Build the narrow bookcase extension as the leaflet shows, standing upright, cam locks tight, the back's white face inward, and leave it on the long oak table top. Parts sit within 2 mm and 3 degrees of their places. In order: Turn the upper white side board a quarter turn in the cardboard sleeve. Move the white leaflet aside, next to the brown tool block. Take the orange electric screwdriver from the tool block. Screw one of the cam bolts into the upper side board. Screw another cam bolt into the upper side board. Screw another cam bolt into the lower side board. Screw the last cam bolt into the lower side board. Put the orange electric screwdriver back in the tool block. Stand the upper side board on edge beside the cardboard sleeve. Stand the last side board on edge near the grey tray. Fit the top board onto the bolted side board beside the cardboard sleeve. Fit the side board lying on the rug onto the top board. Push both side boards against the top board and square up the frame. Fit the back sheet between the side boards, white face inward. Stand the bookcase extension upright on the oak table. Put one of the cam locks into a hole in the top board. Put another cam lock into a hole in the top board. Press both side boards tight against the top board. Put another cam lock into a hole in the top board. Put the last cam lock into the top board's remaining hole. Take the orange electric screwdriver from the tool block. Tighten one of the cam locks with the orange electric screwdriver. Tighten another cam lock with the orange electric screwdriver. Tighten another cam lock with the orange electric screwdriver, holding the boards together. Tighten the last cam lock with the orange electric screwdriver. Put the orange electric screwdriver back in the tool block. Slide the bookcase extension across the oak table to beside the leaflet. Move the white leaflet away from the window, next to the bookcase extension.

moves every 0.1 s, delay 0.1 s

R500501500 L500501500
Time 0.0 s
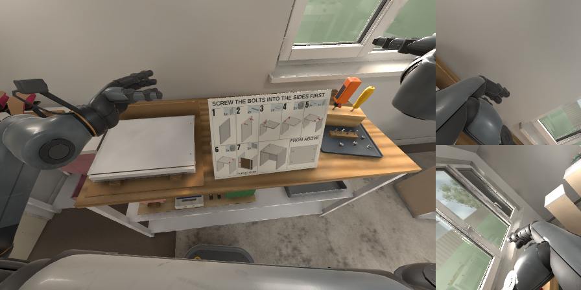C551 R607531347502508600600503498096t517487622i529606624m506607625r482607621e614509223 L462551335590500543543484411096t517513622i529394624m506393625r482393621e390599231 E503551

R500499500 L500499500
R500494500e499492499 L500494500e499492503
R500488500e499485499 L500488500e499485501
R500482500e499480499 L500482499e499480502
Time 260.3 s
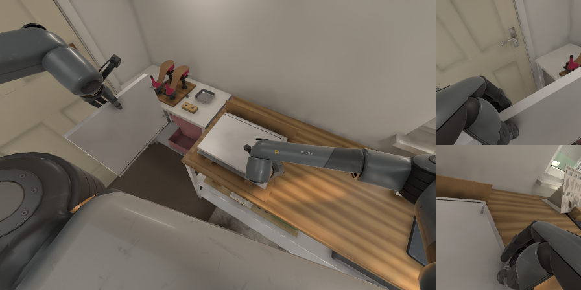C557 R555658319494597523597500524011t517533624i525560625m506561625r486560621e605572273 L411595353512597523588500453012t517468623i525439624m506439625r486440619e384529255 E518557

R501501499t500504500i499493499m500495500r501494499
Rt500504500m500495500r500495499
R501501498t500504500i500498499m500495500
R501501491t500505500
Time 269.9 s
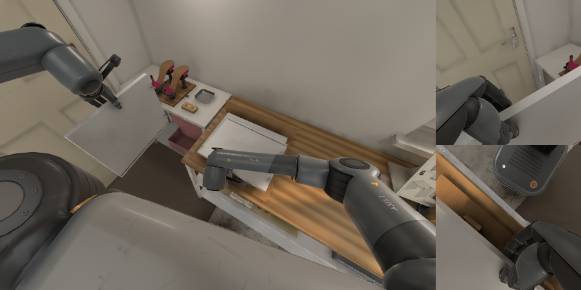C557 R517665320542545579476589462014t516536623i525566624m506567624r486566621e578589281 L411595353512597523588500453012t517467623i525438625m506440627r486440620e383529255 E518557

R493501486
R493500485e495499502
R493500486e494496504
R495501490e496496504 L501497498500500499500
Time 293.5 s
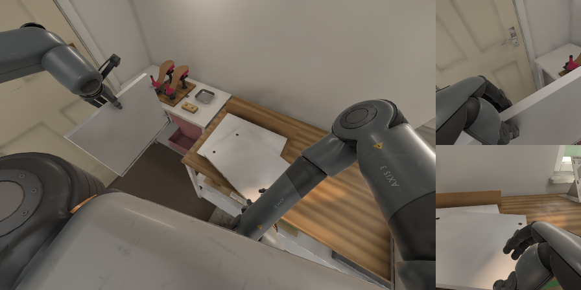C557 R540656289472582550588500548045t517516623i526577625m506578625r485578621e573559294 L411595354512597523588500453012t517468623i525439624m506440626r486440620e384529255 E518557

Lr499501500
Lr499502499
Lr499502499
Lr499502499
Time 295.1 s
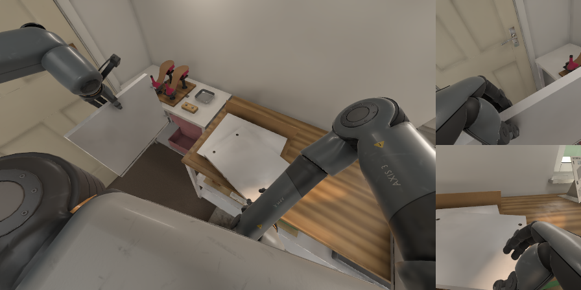C557 R540654289472582550588501548045t517516623i526577625m506578625r485578621e572557295 L411595354512597523588500453012t517468623i525439624m506440626r486440620e383529255 E518557

R487498501503508511500t500501500i500499500r500499500e497499501 Lr499502499
R484502502503510513500 Lr499501500
R483505502503511514500m500499500 Lr499501500
R483505502503512515500 Lr499501500
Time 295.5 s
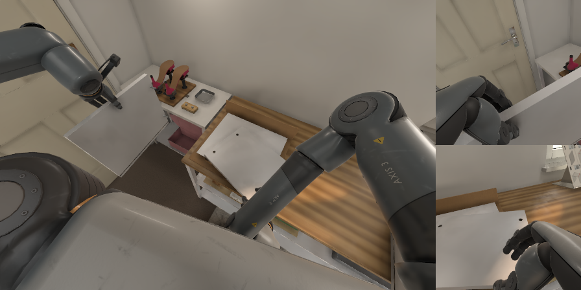C557 R534652290466575556592513538044t517517623i526577625m506577625r485577621e570556295 L411594354512597523588500453012t517468623i525439624m506440626r486440620e384529255 E518557

R483504502502512515500 Lr499501500
R484504502502512515500e501508498 Lr499502499
R485504502503512514500i500499500e498508499 Lr499502499
R485503502503512514500 Lr499502499
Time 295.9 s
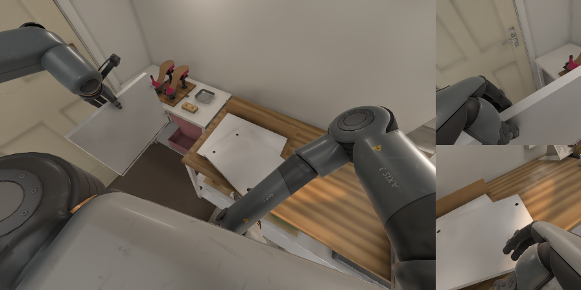C557 R526653291462565566592532521043t517517623i526577625m506577625r485577621e572562294 L411594354512597523588500453012t517468623i525439624m506440626r486440620e383529255 E518557

R485503502502512514500 Lr499501500
R487503502502513514500 Lr499501500
R488502502502513514500 Lr499501500
R488502503502513513500e499507498 Lr499501500
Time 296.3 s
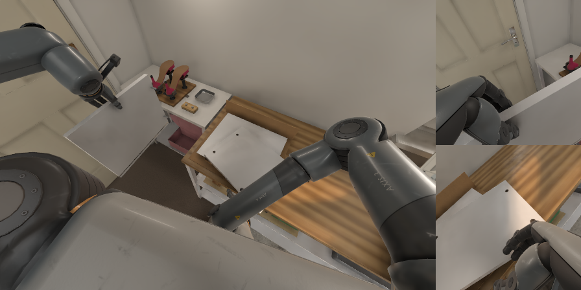C557 R520654293463555575586551505043t517517623i526576625m506577625r485577621e573569292 L411595354512597522588500453012t517468623i525439624m506440626r486440620e384529255 E518557

R489503503502513513500e493502501 Lr499502500
R489503502502513513500e496505499 Lr499502499
R490502502501514513500e502509496 Lr499502499
R492502503501514513500 Lr499502499
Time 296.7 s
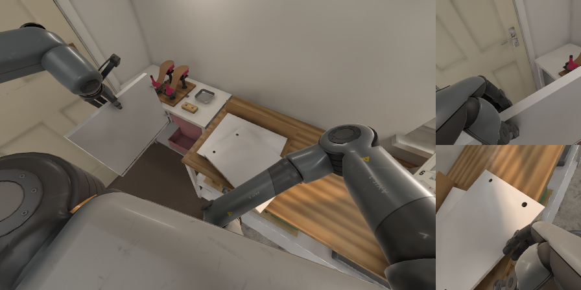C557 R515654295470546584574567491043t517517623i526576625m506577625r485577621e571573291 L411595354512597523588500453012t517468623i525439624m506440626r486440620e384529255 E518557

R493503503501514512500 Lr499501500
R493503503502515512500 Lr499501500
R493503503502515512500 Lr499501500
R494503503501514512500 Lr499502499
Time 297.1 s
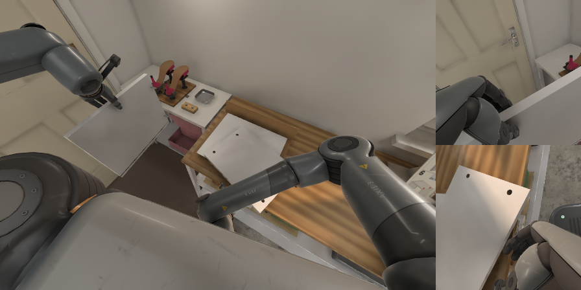C557 R511655297481539590557579477043t517517623i526576625m506577625r485577621e572579288 L411595354512597523588500453012t517468623i525439624m506440626r486440620e383529255 E518557

R495503502501514511500 Lr499502499
R495503502501515511500 Lr499502499
R496504502501515511500 Lr499501500
R497504503501515511500 Lr499501500
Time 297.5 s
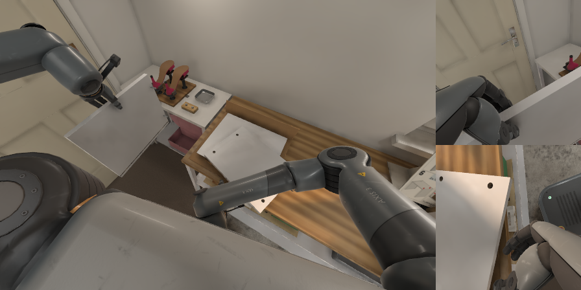C557 R509656299496536593536588468043t517517623i526576625m506577625r485577621e574584285 L411595354512597523588500453012t517468623i525439624m506440626r486440620e384529255 E518557

R497504503501516511500 Lr499501500
R497505502500516510500e498504498 Lr499502500
R498505501500516510500e495499502 Lr499502499
R498505502501516510500e498502499 Lr499502499
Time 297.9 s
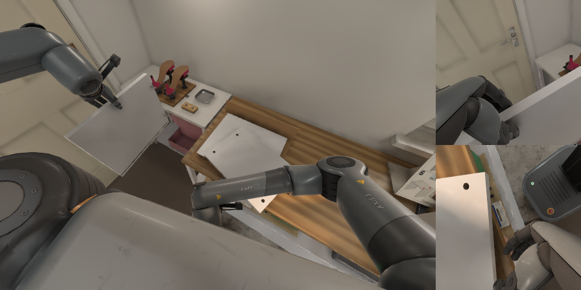C557 R508658300513536592513592463043t517517623i526576625m506577625r485577621e574589282 L411595354512597523588500453012t517468623i525439624m506440626r486440620e383529255 E518557

R499505502501516510500e501507495 Lr499502499
R500506501500516509500e499504498 Lm500513494r499501500
R501507501500516509500e497499502 Lr499501500
R500507501500516509500e499501499 Lr499501500
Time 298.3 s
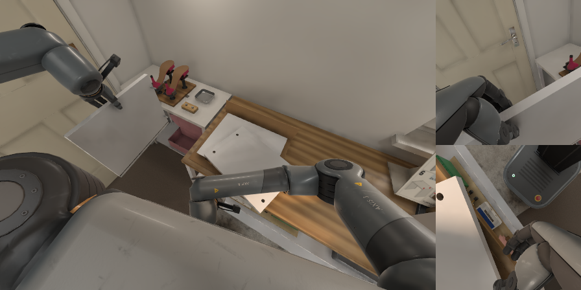C557 R508660301531538587491592463043t517517623i526576625m506577625r485577621e573591281 L411595354512597522588500453012t517468623i525439624m506440626r486440620e384529255 E518557

R501508502500516508500 Lr499502499
R503511503500516508500 Lr499502499
R506513505501513507500 Lr499502499
R507514506500507504500 Lr499501500
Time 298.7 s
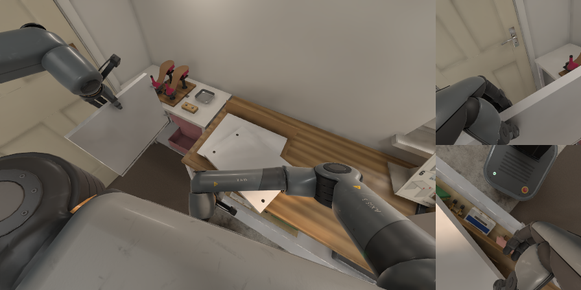C557 R509664302546543578471590468043t517517623i526576625m506577625r485577621e573593279 L411595354512597523588500453012t517468623i525439624m506440626r486440620e384529255 E518557

R506512506 Lr499501500
R504507503 Lr499501500
Lr499502500
Lr499502499
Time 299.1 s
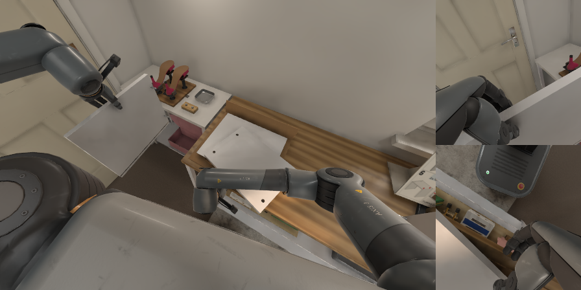C557 R511668304550544574466589470043t517517623i526576625m506577625r485577621e574595277 L411595354512597522588500453012t517468623i525439624m506440626r486440620e383529255 E518557

Lr499502499
R503501501t500501500i500499500m500499500r500498500 Lr499502499
R508501506t500505499i500497499m500498499e504488508 Lr499501500
R514501511t500503500i500497500m500497500r500497500e506480513 Lr499501500
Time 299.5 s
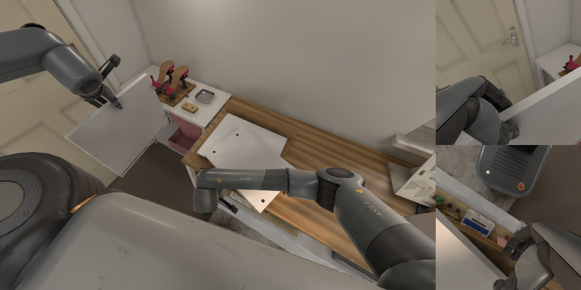C557 R512668305550544575466589470043t517517623i526576625m506576625r485577621e575595278 L411595354512597523588500453012t517468623i525439624m506440626r486440620e384529255 E518557

R517502514t500505500i500497500m500498500e508477514 Lr499501500
R517502514t500499500i500500501r500499500e508480511 Lr499502499
R515501512t500502500i500498500m500499500r500498500e509486506 Lr499502499
R511501509t500509499i500494499m500496499r501494500 Lr499502499
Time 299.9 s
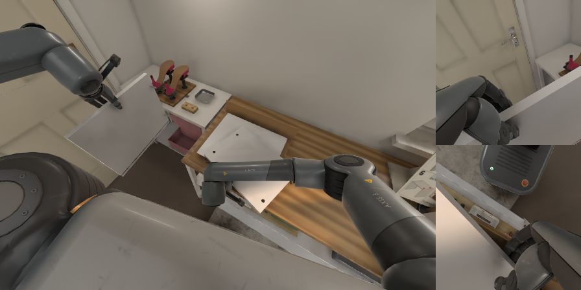C557 R518669310550544575466589470036t517521623i526573625m506574625r485574621e577587282 L411595354512597522588500453012t517468623i525439624m506440626r486440620e384529255 E518557

R508500505t501516497i499491498m500494498r500498500 Lr499501500
R504500502501500500500t500499501i500501500m500498500r500498500 Lr499501500
Rt500493501 Lr499501500
Rt499497501i500501500m500501500 Lr499502500
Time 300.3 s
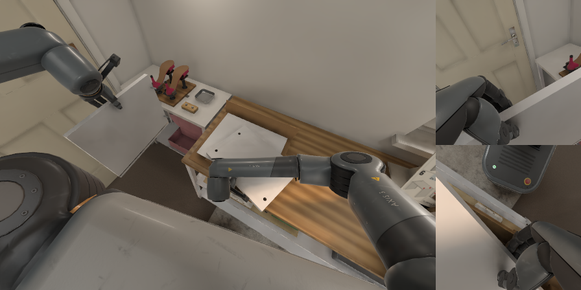C557 R521669313549544575466589470023t517531622i526570624m506572624r485574621e579585283 L411595354512597522588500453012t517468623i525439624m506440626r486440620e384529255 E518557

Rt500503500i500501500r500499500 Lr499502499
R500500499t500504500 Lr499502499
Rt500503500 Lr499502499
Rt500502500 Lr499501500
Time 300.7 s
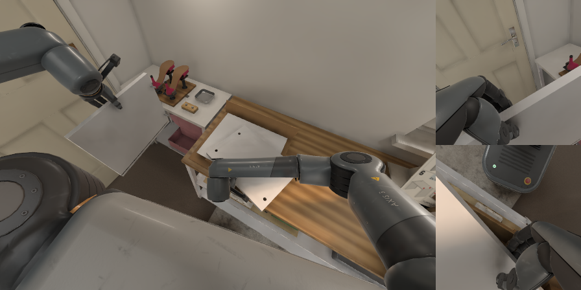C557 R521669313549544575466589470029t517528623i526572625m506574625r485574621e579585283 L411595354512597523588500453012t517468623i525439624m506440626r486440620e384529255 E518557

Rt500502500 Lr499501500
Rt500502500 Lr499501500
Lr499502499
Rt500502500 Lt506466485i499516494r499502499
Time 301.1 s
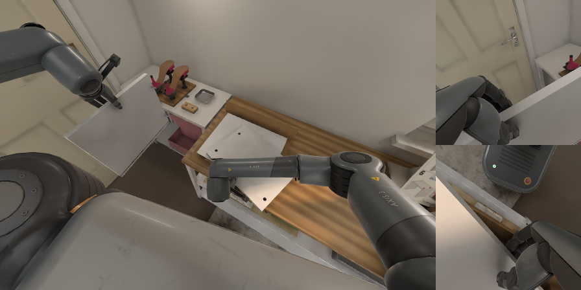C557 R521669313549544575466589470027t517530623i526572625m506574625r485574621e579585283 L411595354512597522588500453012t517468623i525439624m506440626r486440620e384529255 E518557

Rt500502500 Lr499502499
Lr499501500
Rt500502500 Lr499501500
Li499517493r499501500
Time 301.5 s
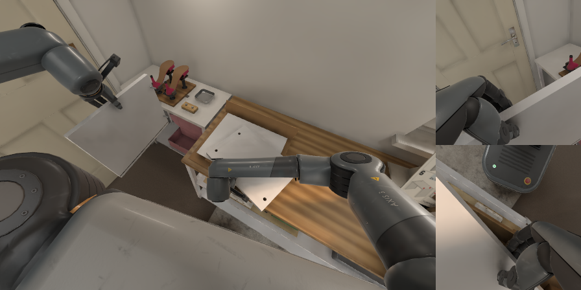C557 R521669313549544575466589470025t517532623i526572625m506574625r485574621e579585283 L411595354512597523588500453012t517468623i525439625m506440626r486440620e384529255 E518557

Rt500502500 Li499517493r499501500
Li499517493r499502500
Rt500502500 Li499517493r499502499
Lr499502499
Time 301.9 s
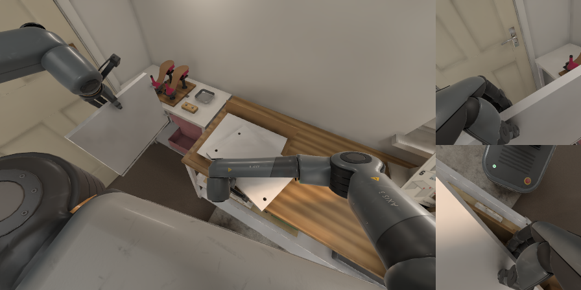C557 R521669313549544575466589470023t517534623i526572625m506574625r485574621e579585283 L411595354512597523588500453012t517468624i525439624m506440626r486440620e384529255 E518557

Rt500502500 Lr499502499
Lr499501500
Rt499502500 Lt505466484r499501500
Lr499501500
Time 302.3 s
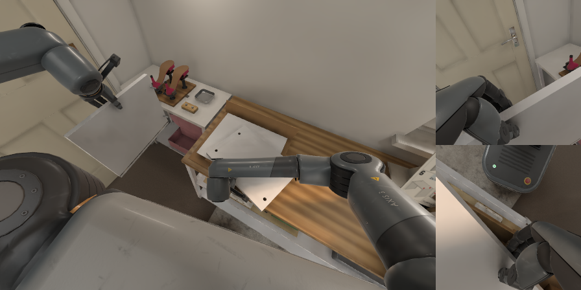C557 R521669313549544575466589470021t517536623i526572625m506574625r485574621e579585283 L411595354512597522588500453012t517468624i525439624m506440626r486440620e384529255 E518557

Rt500502500 Lr499502499
Rt500500499i500499500 Lr499502499
Rt502514495i499491499m500495499r500497499 Lr499502499
Rt503526488i499484496m500491497r500495499 Lr499501500
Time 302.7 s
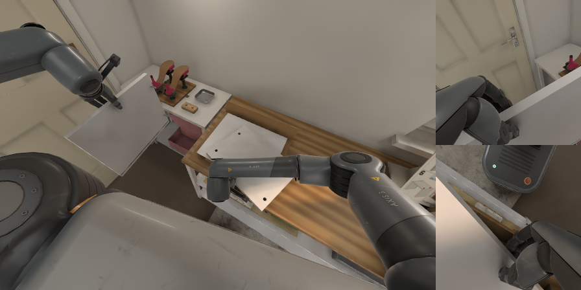C557 R521669313549544575466589470020t517537623i526572625m506574625r485574621e579585283 L411595354512597523588500453012t517468623i525439624m506440626r486440620e384529255 E518557

Rt504530484i498481494m500489496r500494498 Lr499501500
Rt505528485r500494499 Lr499501500
Rt505528486m500489497 Lr499502499
Lr499502499
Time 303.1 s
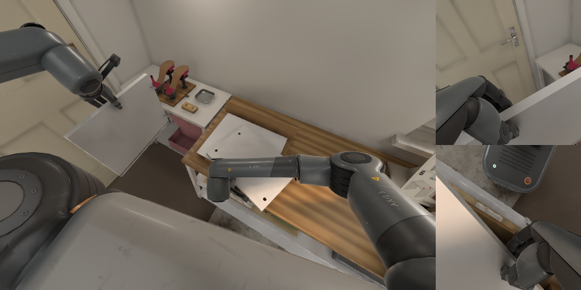C557 R521669313549544575466589470014t516540622i526569624m506573624r485574621e579585283 L411595354512597522588500453012t517468623i525439624m506440626r486440620e384529255 E518557

Lr499502499
Lr499501500
R500497499499500501500 Lt506466484r499501500
R501488499497500503500 Lr499501500
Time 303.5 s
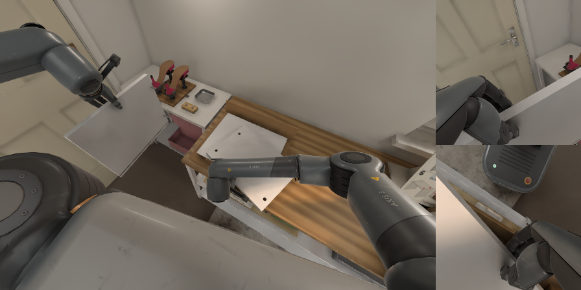C557 R521669313549544575466589470014t516540622i526569624m506572624r485574621e579585283 L411595354512597523588500453012t517468623i525439624m506440626r486440620e384529255 E518557

R502476500495500506500 Lr499502499
R503463500493500509500 Lr499502499
R504456500492500510500 Lr499502499
R505454501491500511500 Lr499501500
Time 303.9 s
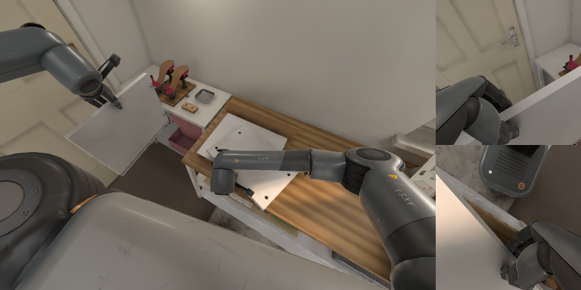C557 R522659313545553572459584464014t517541622i526570624m506573625r485574621e586580282 L411595354512597522588500453012t517468623i525439624m506440626r486440620e384529255 E518557

R506455503490500512500 Lr499501500
R507455505490500512500i499481494m500489496r500493499e526476491 Lr499501500
R508457506490501512500e524477490 Lr499501500
R510460507490501511500 Lr499502500
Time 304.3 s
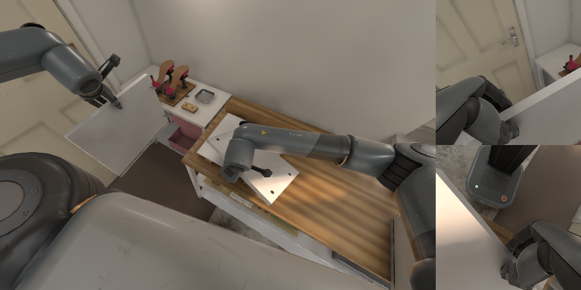C557 R524640315534570563446569452013t517541622i526570624m506572624r485573621e599570279 L411595354512597522588500453012t517468623i525439624m506440626r486440620e383529255 E518557

R511462508489500511500 Lr499502499
R512465509489500512500 Lr499502499
R512468510490500512500 Lr499502499
R513472510490500512500 Lr499501500
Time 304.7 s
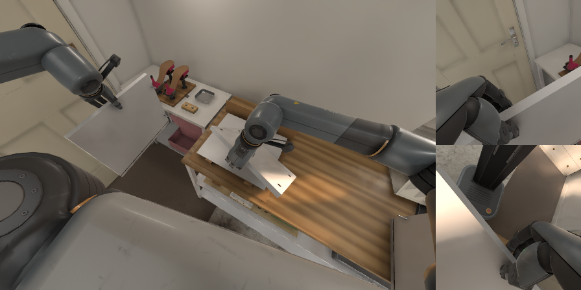C557 R528625319520584550435550443013t517541622i526570624m506571624r485571621e607565274 L411595354512597522588500453012t517468623i525439624m506440626r486440620e383529255 E518557

R514475511490500512500 Lr499501500
R515477511489500511500 Lr499501500
R515480511489500511500 Lr499502500
R515482512490500512500 Lr499502499
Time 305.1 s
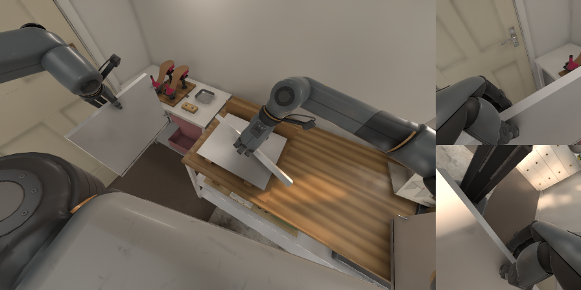C557 R533614324504593535428527436013t518541622i526570624m506570624r485570621e611565270 L411595354512597522588500453012t517468623i525439624m506440626r486440620e383529255 E518557

R518484512490500512500 Lr499502499
R524485509491498510500 Lr499502499
R532487505493496507500 Lr499501500
R540489499496494504500 Lr499501500
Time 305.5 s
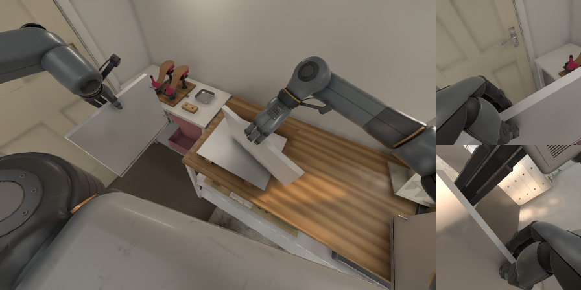C557 R541608330487597521426505433013t518540622i526569624m506570624r485569621e611566269 L411595354512597522588500453012t517468623i525439624m506440626r486440620e384529255 E518557

R547490494499493501500 Lr499501500
R550490491500492499500 Lr499502499
R549490491500491499500 Lr499502499
R549489492501491499500t504529485i499482494m500493498r500497499 Lr499502499
